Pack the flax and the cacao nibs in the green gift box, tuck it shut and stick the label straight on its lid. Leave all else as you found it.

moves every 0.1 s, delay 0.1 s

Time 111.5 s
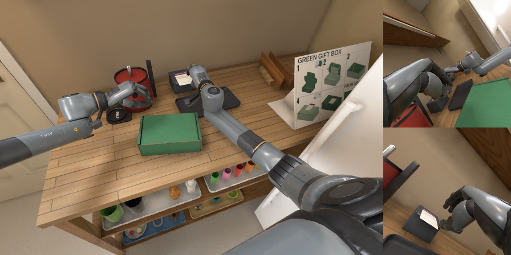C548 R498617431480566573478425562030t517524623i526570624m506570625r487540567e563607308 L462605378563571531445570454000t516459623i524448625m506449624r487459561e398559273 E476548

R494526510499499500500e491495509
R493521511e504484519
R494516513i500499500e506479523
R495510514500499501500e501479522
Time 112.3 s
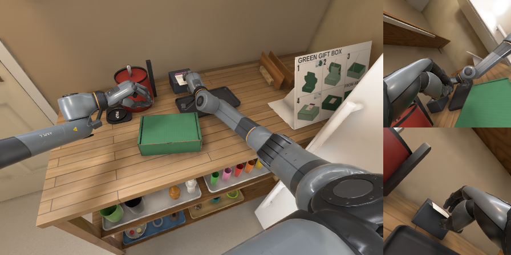C548 R494630441478565572477424561027t517525623i526569624m506569625r487540567e556597320 L462605378563571531445570454000t516459623i524448624m506449624r487459561e398559273 E476548

R498499507t500499500m500499500r500500501
Rr500500501
hold
Rt500502500i500499500m500498500 Lt501497499i500503499
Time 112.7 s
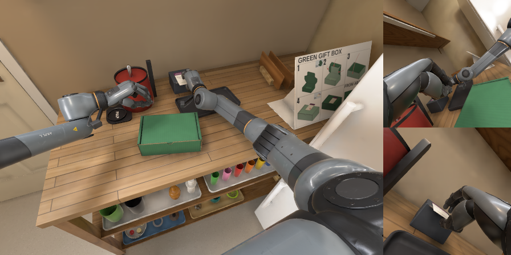C548 R493629444478566572477425561026t517526623i525568624m506568625r487540567e554593323 L462605377563571531445570454000t516459623i524448624m506449624r487459561e398559273 E476548

Rt500505500i500496500m500495500
Rm500495500
Rt500504500i500496500m500495500 Li500502500
Rt500504500i500496500m500495500
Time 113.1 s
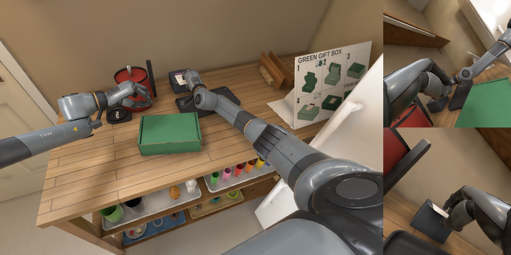C548 R493629444478566572477425562018t517530623i525565624m506563625r487540567e554594323 L462605378563571531445570454000t516459623i524448625m506449624r487459561e398559273 E476548

Rt500504500i500496500m500495500
Rt500504500i500496500m500495500 Li500502499
Rt500504500i500496500m500495500
Rt500504500i500496500m500495500
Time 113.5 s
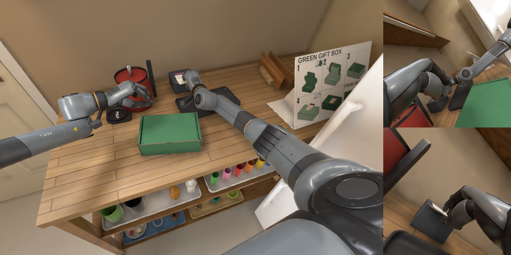C548 R493629444478566572477425562007t517535624i525560625m506557625r487540567e554594323 L462605378563571531445570454000t516459623i524448625m506449624r487459561e398559273 E476548

Rt500504500i500495500m500495500
Rt500505500i500495500m500499499
Rt500504500i500495500m500500499
Rt501504498i500499499m500496498
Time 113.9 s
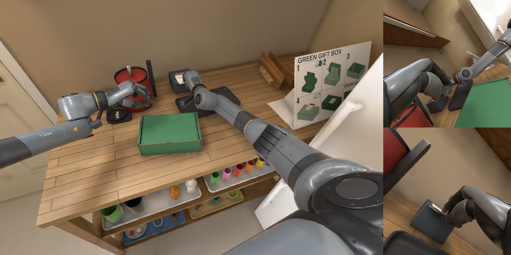C548 R493629444478566572477425561002t517537624i524555625m506555625r487540567e554594323 L462605378563571531445570454000t516459623i524448625m506449624r487459561e398559273 E476548

Rt501508497i500497498m500493498r500500498 Lt501497500i500503499
Rt502513495i500495497m500491496r500500497
R500501500t502514495r500500497
Rr500500497 Li500502500
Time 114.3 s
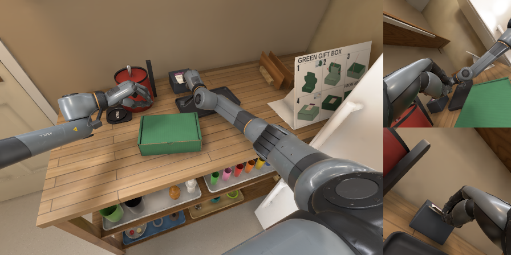C548 R493629445478565573477424561000t517539623i524554624m506554625r487540565e554594323 L462605378563571531445570454000t516459623i524448625m506449624r487459561e398559273 E476548

Rt501511496m500491496r500500497
Rr500500497 Li500503499
Rr500500497 Lr500500501
Rr500500497 Li500502499
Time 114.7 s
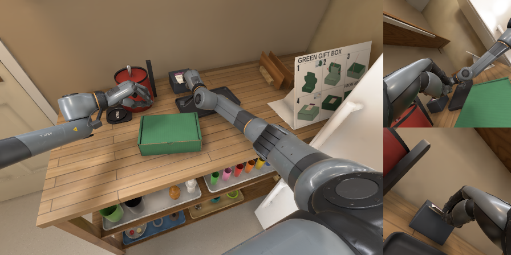C548 R492629445478565573477424561000t517539623i524554624m506554625r487540561e554593323 L462605378563571531445570454000t516459624i524448625m506449624r487459561e398559273 E476548

hold
Rr500501498
hold
R500501500
R500499500r500501499
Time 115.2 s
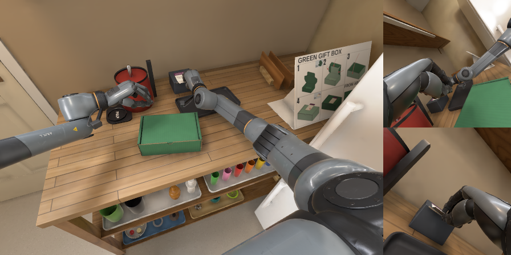C548 R493629445478565573477424561000t517539623i524554624m506554625r487541558e554594323 L462605378563571531445570454000t516459623i524448625m506449624r487459561e398559273 E476548

R500495500
R500489500
R500482500
R500477500
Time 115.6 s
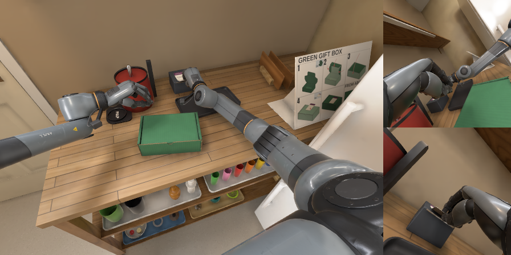C548 R492626445478566572477425562000t517540623i524554623m506552624r487542557e554594322 L462605377563571531445570453000t516459623i524448625m506449624r487459561e398559273 E476548

R500474500
R500475501
R502476500502501500500
R503481495502501499500e497509492
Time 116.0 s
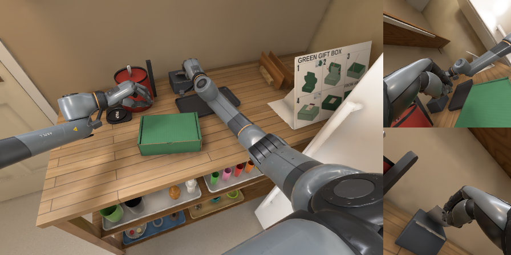C548 R492615445477566572477425561000t517540623i524554624m506551624r487542557e551599319 L462605378563571531445570454000t516459623i524448625m506449624r487459561e398559273 E476548

R504487492
R504490486501500499500
R506492475503500499500
R505494464503501499500
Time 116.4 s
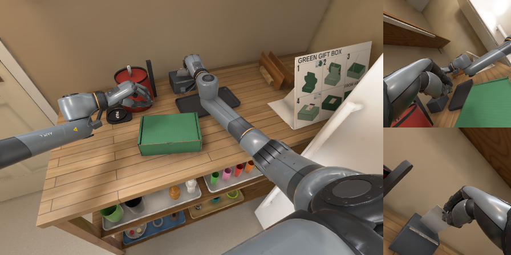C548 R494609440478564574476423560000t517540623i524554624m506551624r487542557e554602316 L462605377563571531445570454000t516459623i524448625m506449624r487459561e398559273 E476548

R504496456503502499500
R501497452504502500500e526515472
R498498451504502500500
R496499451503503501500
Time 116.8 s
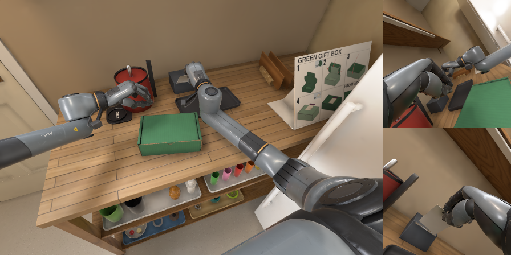C548 R495607422481560577477420556000t517540623i524554624m506551624r487542557e567608306 L462605378563571531445570454000t516459623i524448625m506449624r487459561e398559273 E476548

R496499451504504502500
R496499451505505502500e505516466
R498500452506506501500i500494498m500495497r500501500e504513467
R498502452506507501500e502512467
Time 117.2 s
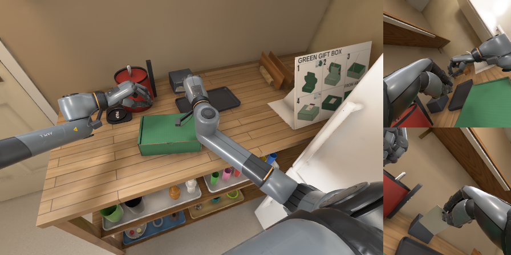C548 R494607400484555582483417553000t517540623i524554624m506551624r487542557e572615292 L462605378563571531445570454000t516459623i524448625m506449624r487459561e398559273 E476548

R496504453505507501500
R492505454504506501500
R487505456503505501500
R483504459503504501500
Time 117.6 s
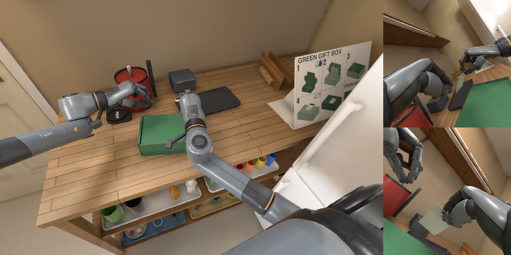C548 R492608380491550586488413549000t517540623i524554624m506551624r486543557e572619278 L462605378563571531445570454000t516459623i524448625m506449624r487459561e398559273 E476548

R482502465504504502500
R483500473504504503500
R487499482503503503500
R492499490502502502500
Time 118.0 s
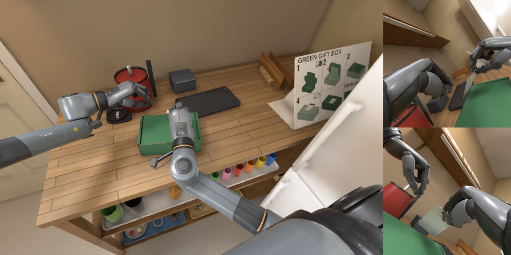C548 R485609366495545589494411545000t517540623i524554624m506551624r486543557e568622270 L462605378563571531445570454000t516459623i524448625m506449624r487459561e398559273 E476548

R497500496
hold
hold
R499504499
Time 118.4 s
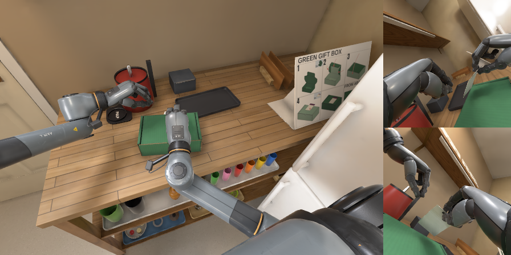C548 R484608365495544590496410544000t517540623i524554624m506551624r486543557e566623269 L462605378563571531445570454000t516459623i524448625m506449624r487459561e398559273 E476548

R498509497
R497516493
R497520490
R498522489
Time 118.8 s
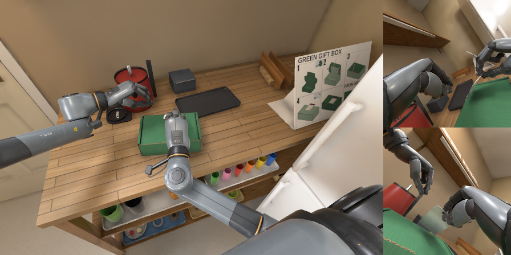C548 R483613362495544590496410544000t517540623i524554624m506551624r486543557e566623269 L462605378563571531445570454000t516459623i524448625m506449624r487459561e398559273 E476548

R500522489
R501521490
R501518492
R501514495
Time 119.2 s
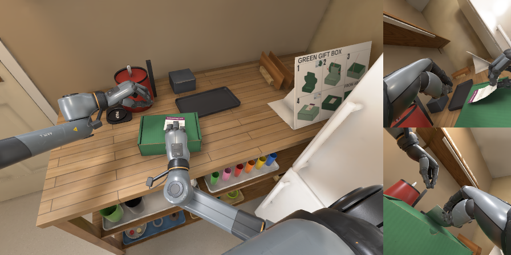C548 R483623358495544590496410544000t517540623i524554624m506551624r486543557e568622267 L462605378563571531445570454000t516459623i524448625m506449624r487459561e398559273 E476548

R500509497
hold
hold
hold
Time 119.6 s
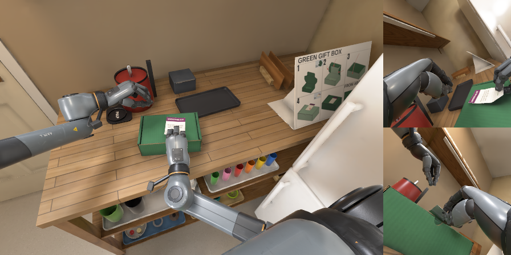C548 R483626357495544590495410544000t517540623i524554624m506551624r486543557e568622266 L462605378563571531445570454000t516459623i524448625m506449624r487459561e398559273 E476548

R500500500500500499500 L504502500
L508506500
R500500501500498499500 L514511501
R501499502500497498500 L520515502
R501499502501497497500 L524519503500501500500
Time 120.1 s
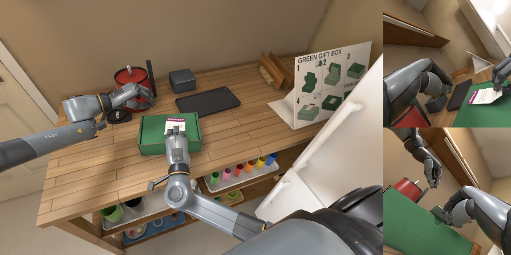C548 R483626357495544590494410544000t517540623i524554624m506551624r486543557e569622267 L466608378563571531445570454000t516459623i524448625m506449624r487459561e399561274 E476548

R501500501501497497500 L525520503
R500500501500497498500 L525519502
R500500501500497498500 L522517501500500500500
R500499501501498498500 L516512501
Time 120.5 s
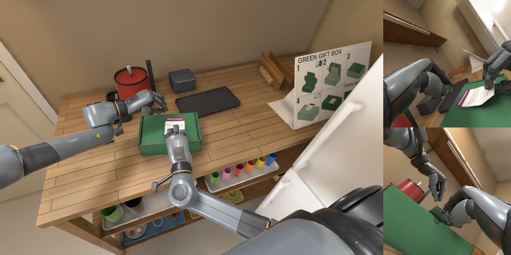C548 R483626358492544590488410543000t517540623i524554624m506551624r486543557e572621268 L476616379564571530445570454000t516459623i524448625m506449624r487459562e405567277 E476548

L510507501
R500500500500499500500 L505503500
L501501500
hold
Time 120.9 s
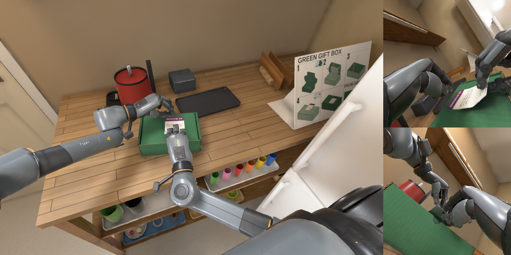C548 R483626358491543590486410542000t517540623i524554624m506551624r486543557e573621269 L481619379564571531445570454000t516459623i524448625m506449624r487459562e409570278 E476548

hold
hold
hold
L500499499
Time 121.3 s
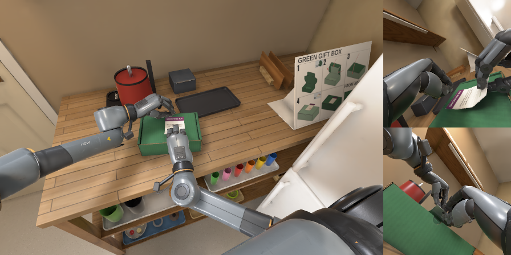C548 R483626358491543590486410542000t517540623i524554624m506551624r486543557e573621269 L481620379564571531445570454000t516459623i524448625m506449624r487459562e409570278 E476548

L499499498
hold
hold
Rt501509497m500496498
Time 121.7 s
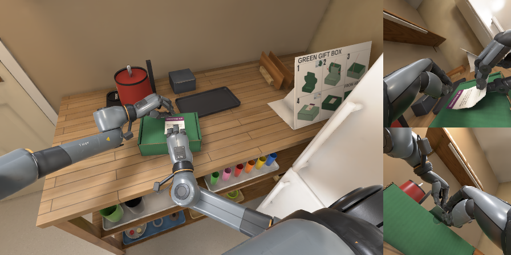C548 R483626358491543590486410542000t517540623i524554624m506551624r486543557e573621269 L481619379564571531445570454000t516459623i524448625m506449624r487459561e408570278 E476548

hold
L501501500
L503502500
R501500500500499500500 L505506500
R502500500500498500500 L507510501
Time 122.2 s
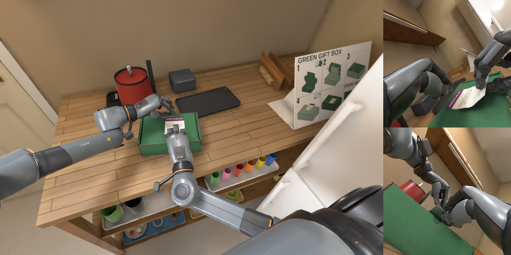C548 R483626358491543590486410542000t517540623i524554624m506552624r486543557e573621269 L482620379564571531445570454000t516459623i524448625m506449624r487459562e409571278 E476548

R502500500500498499500 L508513501
L508514500t501497499i500503499
R501500500500499500500 L505514500
L502513500i500502499
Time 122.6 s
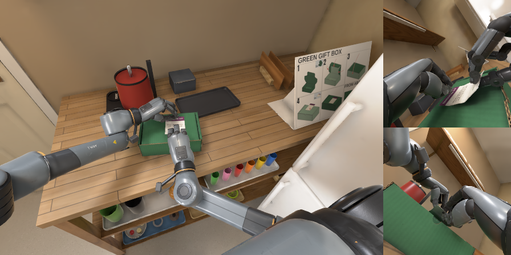C548 R484626358489543589484410542000t517540623i524554624m506551624r486543557e575620269 L485625379564571530445570454000t516459623i524448625m506449624r487459562e412574279 E476548

L501510500t500498499
L500510500t500496498i500506498m500504498
R500500501t500505499i500497499m500498499 L501510500t501492497i499509497m500507497r500500498
Rt500501500i500499500m500499500 Lt500494497r500500497
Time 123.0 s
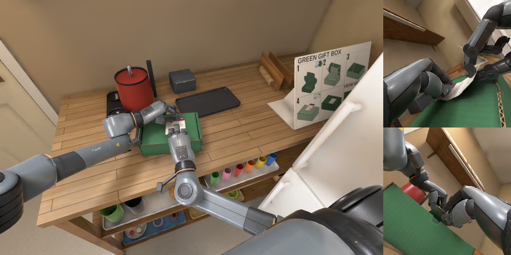C548 R484626358489543589484410541000t517540623i524554624m506552624r486543557e575620270 L485628379564570531445570455000t517454621i524445626m506448625r487459562e414576280 E476548

Rt500499500i500501500m500501500 Lt500498499m500505498
Rt500498500i500502500m500502500 Lt500501500i499508497m500503498
Rt500498500i500503500m500503500 Li499508498r500500501
Rt500497500i500503500m500503500 Lt500500501
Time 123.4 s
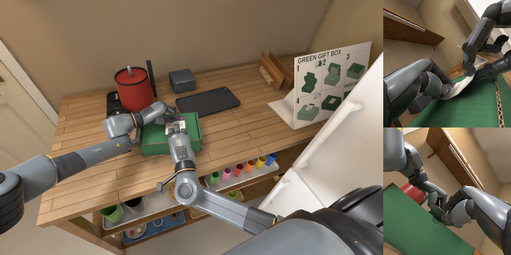C548 R484625358489543589484410541000t517539623i524555624m506553625r486543557e575620270 L485628380564570531445570455000t517454621i524446626m506448624r487459559e414577280 E476548

Rt500493500i500505500m500508500r500499504 Lt500499501i499509497r500500502
Rt500492500r500499505
Rt500492500i500504501r500499505 Lt500499500i499507497m500504499
Rr500499505 Li499510497
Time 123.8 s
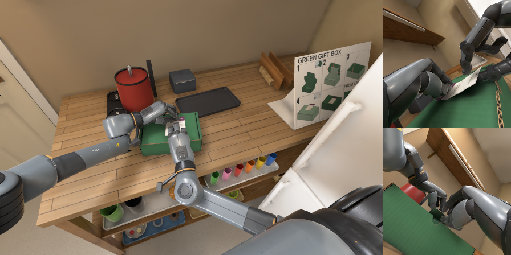C548 R484625359489543589484410541011t517533623i525560624m506560624r487542560e575620270 L485628379564570531445570455000t517453621i524445626m506448624r487459561e414577280 E476548

Rt500494501r500499504
Rr500499503
Rt500494501r500499502
hold
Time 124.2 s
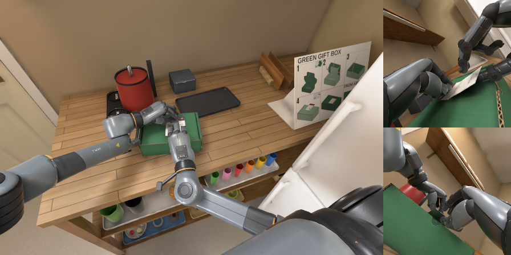C548 R484625359489543590484410541015t517531623i525562625m506562625r487541565e575620270 L485628379564570531445570455000t517453621i524445626m506448625r487459561e414577280 E476548

hold
R500502500t499493501i500501500m500501500
R500501500t499492501i500502500m500502500
R501500498t499492501
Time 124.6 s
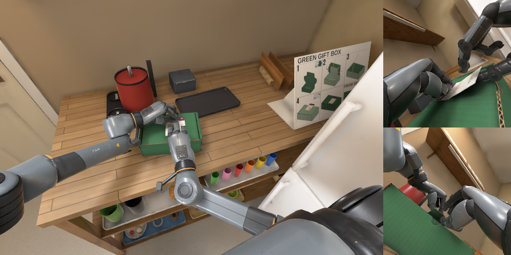C548 R484625359489543590484410541015t517530623i525562625m506562625r487540567e575620270 L485628379564570531445570455000t517453621i524445626m506448625r487459561e414577280 E476548

R501500495t499493501
R501500492
R502500488
R502500484
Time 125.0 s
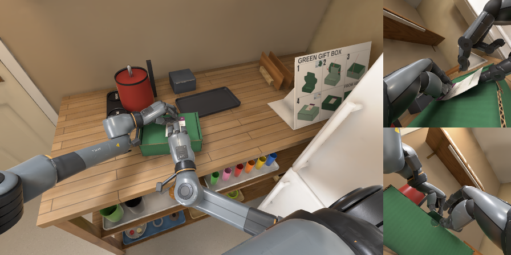C548 R484624357489543590484410541021t517526624i525564625m506564625r487540567e576620269 L485628379565570531445571455000t517453621i524445626m506448625r487459561e414577280 E476548

R501500482t500497500 L500507501
R501500483t500498500
R501499481
R501498480t500498500 Lt500500501
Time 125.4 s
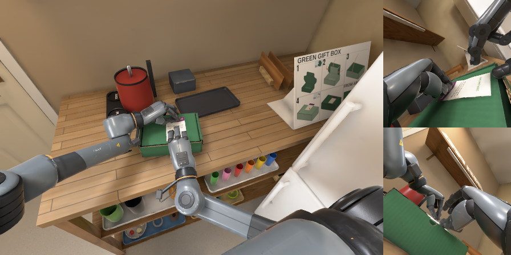C548 R485624351489543590484410541021t516526624i525564625m506564625r487540567e578619265 L486628379565570531445570455000t518453621i524445626m506448625r487459561e414577280 E476548

R501497483t501498500 Lt500500501
R501500493t501503500 Lt500501500
Rt500505500 L499508501499500501500t500502500i499506497m500503498r500500501
Rt500504500 Lt500501500i499507497m500504498
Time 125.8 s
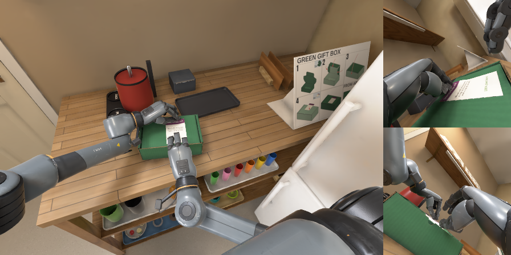C548 R485623345488543590484410541022t517525624i525564625m506564625r487540567e579619262 L486628380564570531445570455000t517453622i524445626m506448625r487459561e415577280 E476548

L499508501t500499500i499510497
hold
R500501501 Lt500501500i499509498
Lt499504501i499507498m500502499r500500499
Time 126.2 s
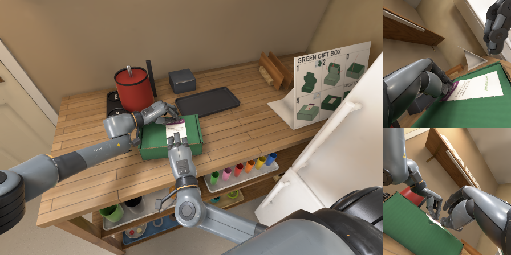C548 R485623345488543589484410541018t517529624i525564625m506564625r487540567e579619262 L486628379565570531445570455000t517453621i524445626m506448625r487459562e415577280 E476548

R500501502 Lt499504500
R499502503 Lt499502500m500503499
Lt499502500
Lt499504501i500505499m500502500
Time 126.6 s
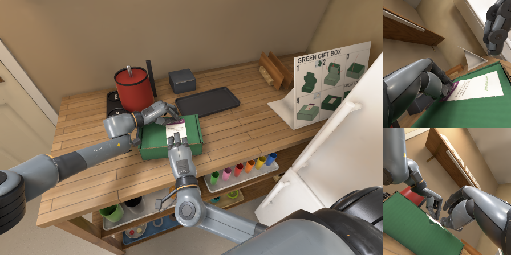C548 R485624345488543589484410541018t517529624i525564625m506564625r487540567e579619262 L486628379565570531445570455000t517454620i524446626m506448624r487459561e415577280 E476548

hold
Lt499505501
R503499500i500501500m500501500 L498506501i500504499
R507496499498500501500 L498502501t498505500
R514490497497499502500t500497500i500503500m500503500 L499495500i500503499
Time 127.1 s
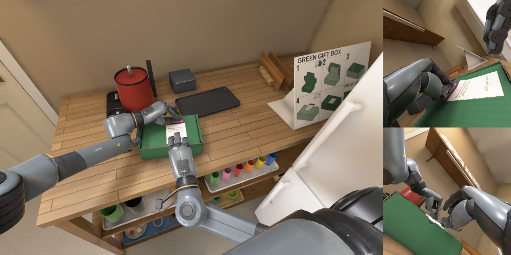C548 R486623345488543589484410542019t517529624i525564625m506564625r487540567e579618262 L486628379564570531445570455000t517455620i524446626m506449625r487459561e415576280 E476548

R523483494496499503500 L499487498i500501500
R530479491495499503500t500496500i500504500m500504500 L502483492i500498500
R532478489494499503500 L505485484
R527481491495499503500t500497500i500503500m500503500 L506490481i500498500
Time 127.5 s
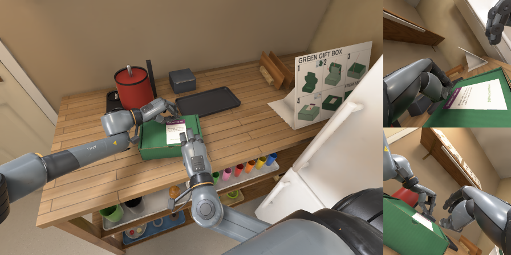C548 R497616341485549586487413548026t517526624i525568625m506568625r487540567e589613256 L486622377564571530445570454000t515460620i524449625m506450624r487459561e410574278 E476548

R518487495497500502500 L505494485
R509494498498500501500t500499500 L503498491t500499500m500501499
R503498499
L500500499500500500500
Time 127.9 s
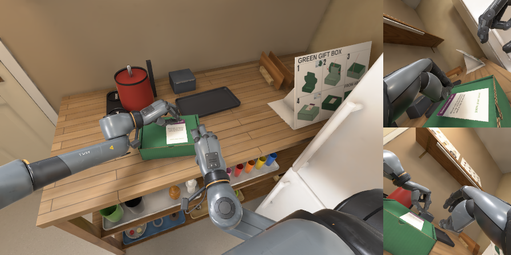C548 R504611339483553583489415552030t517524624i526570625m506570625r487540567e597607252 L488620371564571530445570454000t515460621i524450625m506450624r487459561e404573274 E476548

hold
R500500500
Li500498501
hold
R500499500
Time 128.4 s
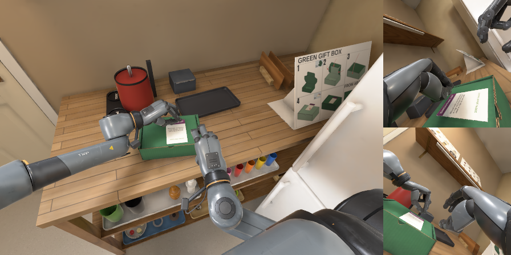C548 R504611339483553583489415552030t517523624i526570625m506570625r487540567e597606252 L488620371564571531445570454000t515460621i524449625m506450624r487459561e404573274 E476548

R500499499 Lt500499500
hold
Li500501500
hold
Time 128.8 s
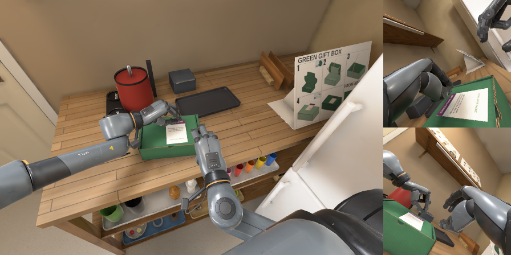C548 R504611339483553583489415552030t517523624i526570625m506570625r487540567e597606251 L488620371564571531445570454000t516459621i524447626m506450624r487459561e404573274 E476548

L500501499t500499500
L499505494500499500500
L498511488i500501500
L498517486
L499518489
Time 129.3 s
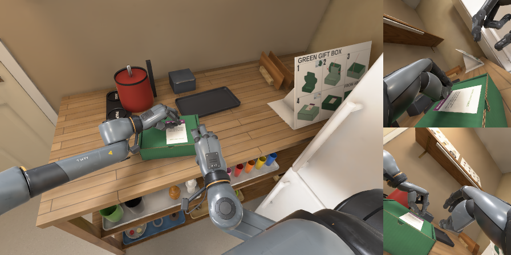C548 R504611339483553583489415552030t517523624i526570625m506570625r487540567e597606251 L488623368563571531445570454000t516459621i524448625m506450624r487459561e402575272 E476548

L500515494
L500509498
L501501500t499498500i500503499m500502499r500500501
L501494499t500495499i499506498m500505498r500500499
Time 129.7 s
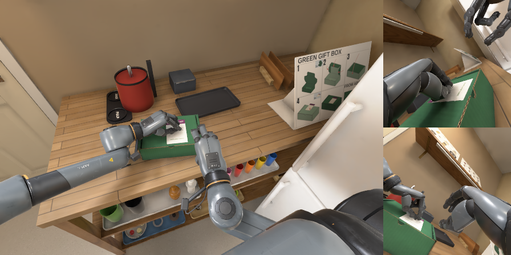C548 R504611339483553583489415552030t517523624i526570625m506570625r487540567e597606252 L487627366564570532445570454000t516456620i524447626m506449624r487459561e402579270 E476548

L502489492r500499497
L502486484t500501500i500502499m500501499
R500499499 L502493479t500501500r500500499
L502501479r500501501
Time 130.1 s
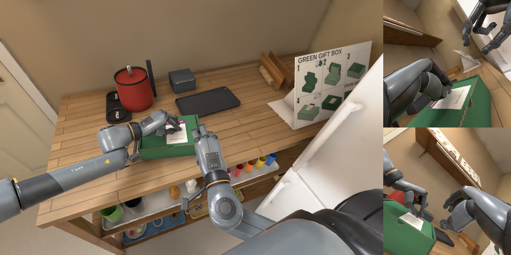C548 R504611339483553583489415552030t517523624i526570625m506570625r487540567e597606251 L488623361563571531445570454000t515458621i524448625m506449624r487458558e399578267 E476548

L501509487i500501500m500501500r500501502
L501514495
L500515499
L500511499i500502499r500500501
